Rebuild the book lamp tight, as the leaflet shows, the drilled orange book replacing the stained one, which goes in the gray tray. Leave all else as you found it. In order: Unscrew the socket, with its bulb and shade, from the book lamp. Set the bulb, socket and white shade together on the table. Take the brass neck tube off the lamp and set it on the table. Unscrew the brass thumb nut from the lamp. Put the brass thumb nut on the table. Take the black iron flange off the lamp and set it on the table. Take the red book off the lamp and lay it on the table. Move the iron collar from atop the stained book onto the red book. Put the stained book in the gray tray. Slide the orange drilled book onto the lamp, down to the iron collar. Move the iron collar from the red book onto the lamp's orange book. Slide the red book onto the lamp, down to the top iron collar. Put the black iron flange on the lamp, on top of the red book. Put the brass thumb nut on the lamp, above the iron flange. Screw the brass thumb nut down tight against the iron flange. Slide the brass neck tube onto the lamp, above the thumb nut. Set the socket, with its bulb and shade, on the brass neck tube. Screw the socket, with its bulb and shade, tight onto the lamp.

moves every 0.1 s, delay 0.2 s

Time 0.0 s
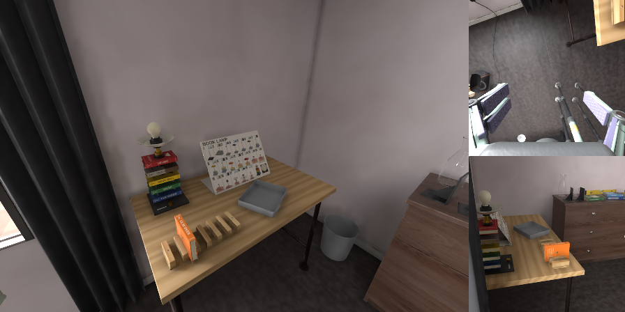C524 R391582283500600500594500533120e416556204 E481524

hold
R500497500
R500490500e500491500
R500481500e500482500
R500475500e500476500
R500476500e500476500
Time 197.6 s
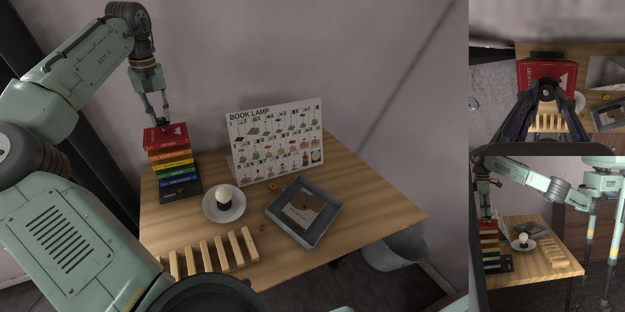C544 R436580375500600500594500534028e420548291 E480544

R500505500e499500499
R500505500e499499498
R500505500
R500506500
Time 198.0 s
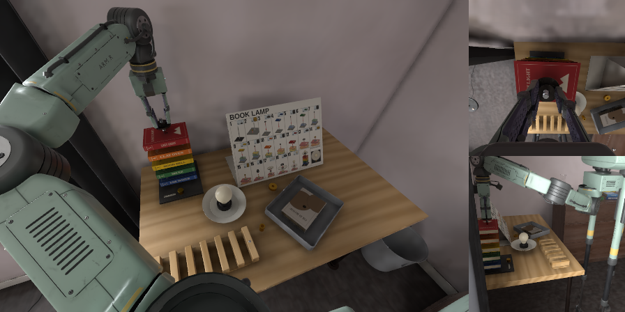C544 R436583375500600500594500534028e419549290 E480544

R500506500
R500506500
R500505500
R500505500
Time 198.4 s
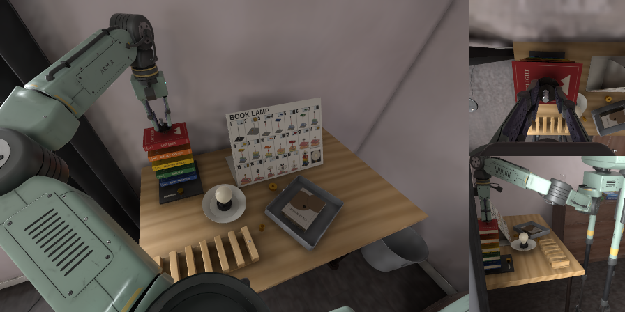C544 R436585375500600500594500534028e418550290 E480544

R501505500
R501506500
R500500500
hold
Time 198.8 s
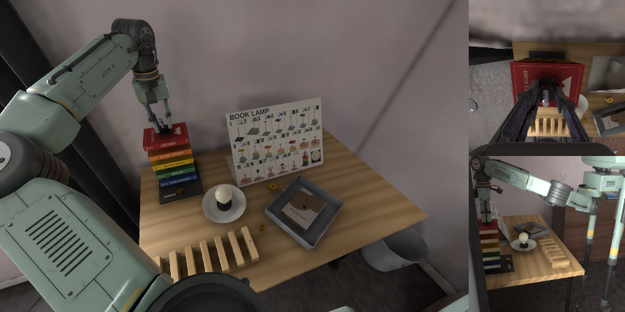C544 R436588375499600501594500534028e418551290 E480544

hold
hold
hold
hold
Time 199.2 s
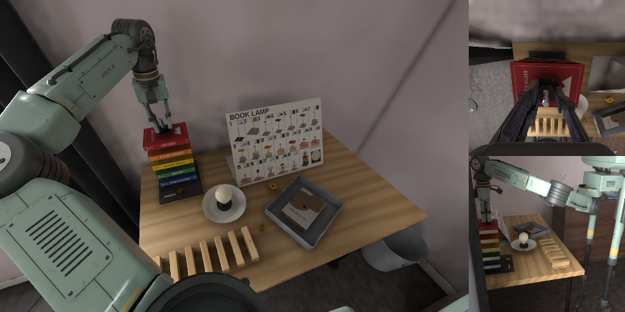C544 R436588375500600500594500534028e418551290 E480544

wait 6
R500500500
R500500499
hold
hold
R501499500
hold
R501499501
hold
hold
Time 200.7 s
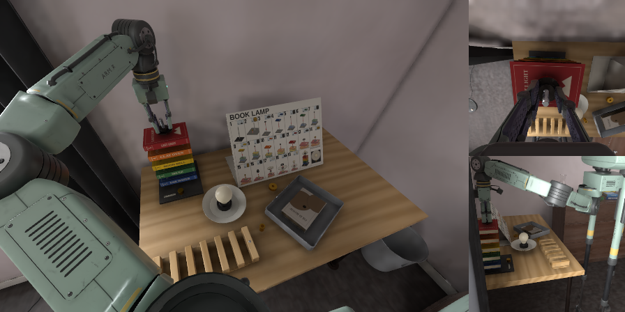C544 R436588374500600500594500534028e418551290 E480544

R500500500
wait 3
R500501500
R500503500
R500505500
R500506500
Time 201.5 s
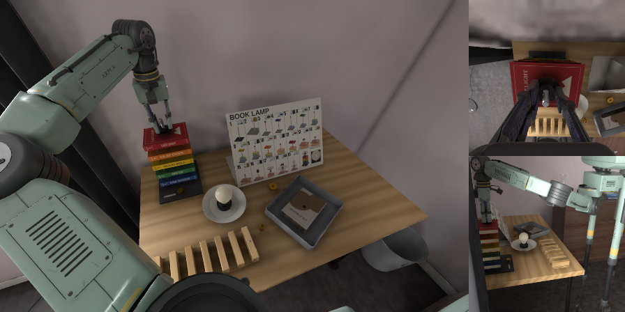C544 R436588375500600500594500534028e418552290 E480544

R500505500
hold
hold
R500500500500500500518
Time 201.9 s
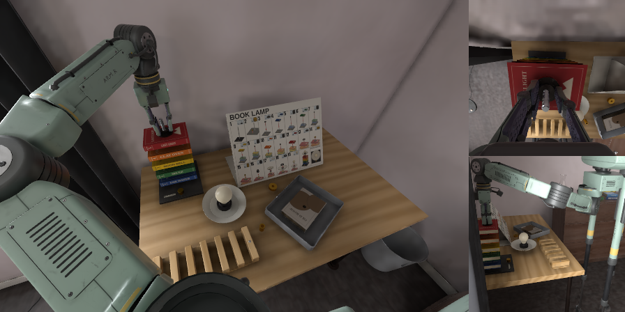C544 R436590375500600500594500534028e417553290 E480544

hold
hold
hold
hold
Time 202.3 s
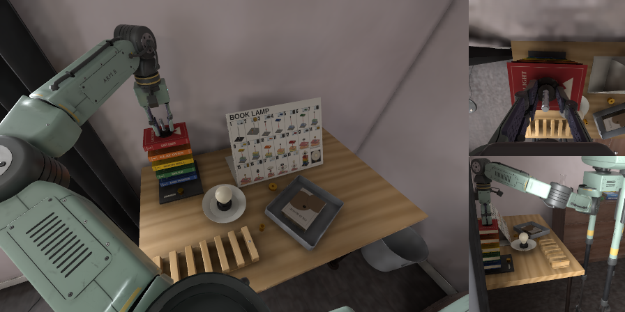C544 R436590375500600500594500534037e417553290 E480544

hold
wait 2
R500491500
R501479500
R504465500e511480505
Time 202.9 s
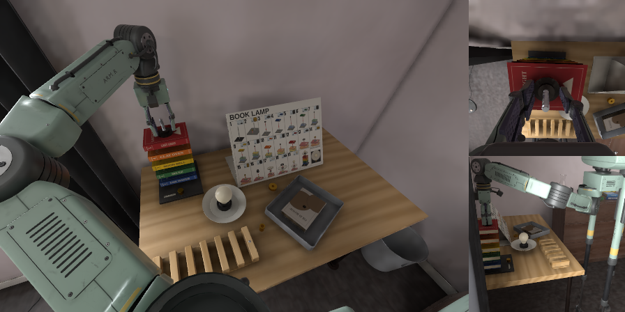C544 R436590375500600500594500534046e417553290 E480544

R510459499500499500500
R527469497500498500500
R544485495500497500503
R552499495500496500500e509493507
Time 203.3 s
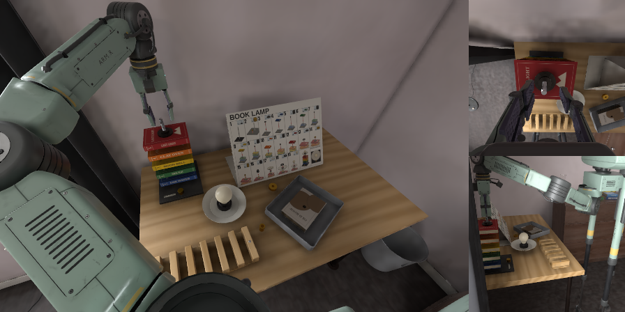C544 R438578374500600500594500534046e420547291 E480544

R553503494500496500503e509493508
R553508494500496500500e509496509
R552514494500496499500e509500512
R551520495499496499500e510503513
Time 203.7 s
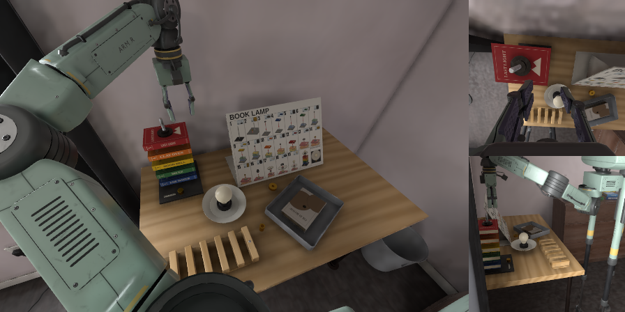C544 R460575372499600501592500539050e425543295 E480544

R550523495499496499500e510505515
R549524495500496499503e511504515
R548525495500496499504e512504516
R548525494500496500500e515504518
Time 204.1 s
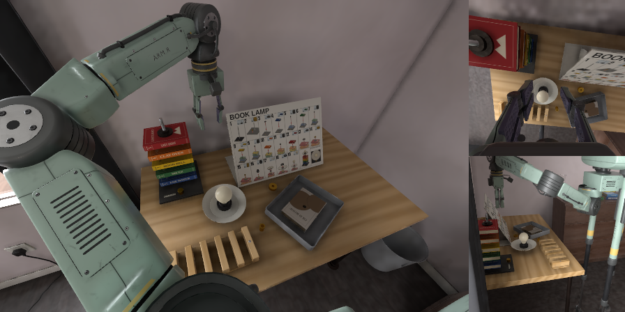C544 R481583370500600500589501545051e430544301 E480544

R548524495500496500500e517505519
R549525495500497499500e520505520
R548525495500497499500
R547526495500496499500
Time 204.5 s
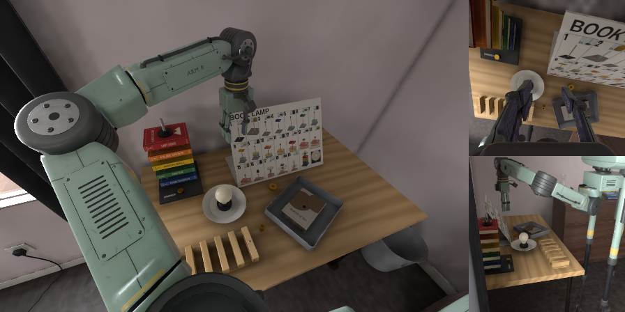C544 R499592368499600500587501549054e435545307 E480544

R546529494501496500504
R542534495501497500500e521518521
R536538496500497499504e518521519
R528545497e515522516
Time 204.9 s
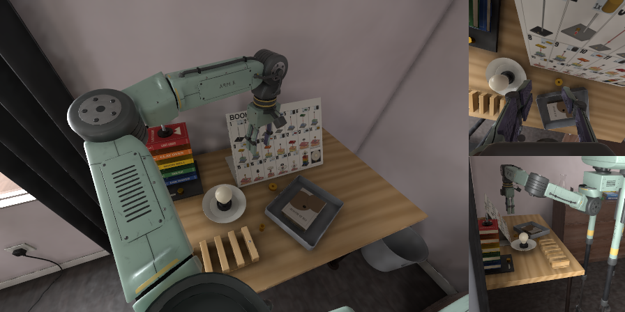C544 R521605366499600500584501554057e447550318 E480544

R522549498500498499500e512521513
R514551498
R507550499
R502541500501500500500
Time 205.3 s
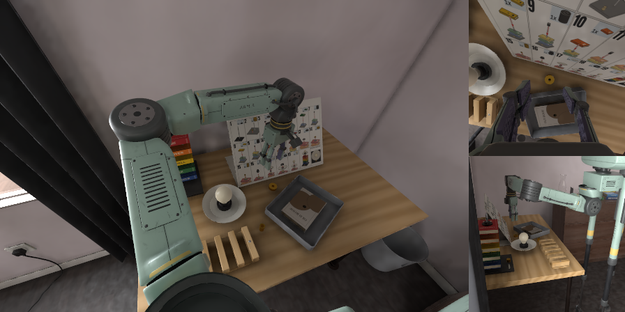C544 R531621365500600499582501557059e451557323 E480544

R500528500
R500514500e500504501
hold
hold
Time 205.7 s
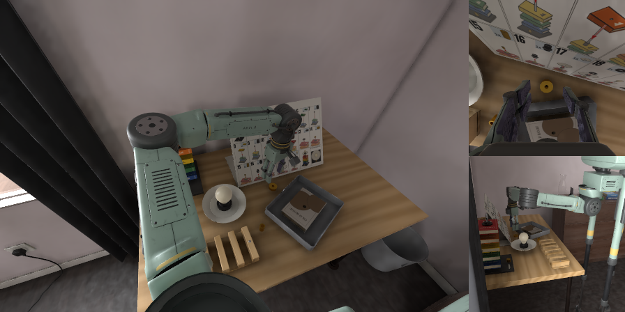C544 R533638365500600500582500557059e453566325 E480544

hold
hold
hold
R502507496500500500496
R505516493500500500486
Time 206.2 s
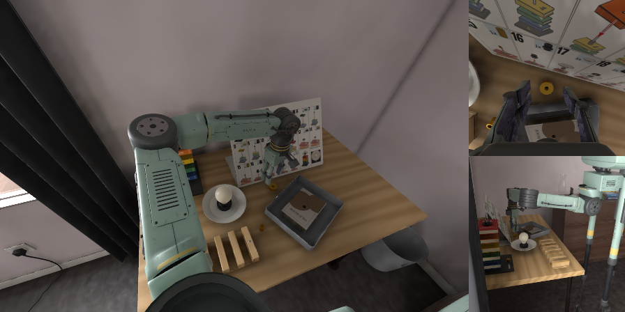C544 R533640365500600500582500557059e453566325 E480544

R506524492
R504526494500500500487
R502522496
R501515499e501505501
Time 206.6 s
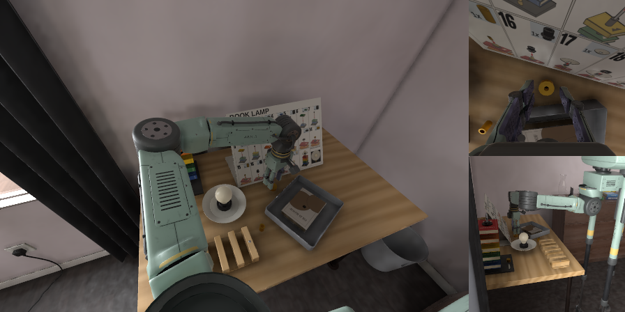C544 R534647362500600500582500557042e453569326 E480544

R500508500
R500502500
hold
R500500500500500500484
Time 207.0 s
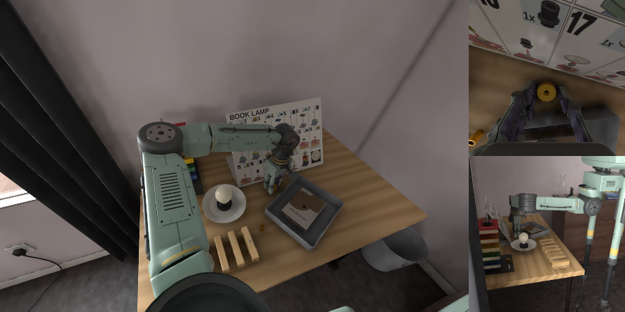C544 R535652362500600500582500557041e454572327 E480544

hold
hold
hold
hold
hold
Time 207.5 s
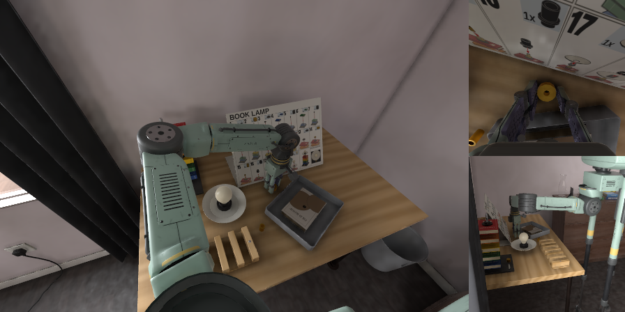C544 R535652362500600500582500557031e454572327 E480544

hold
hold
R500490500
R500479500
R500467500
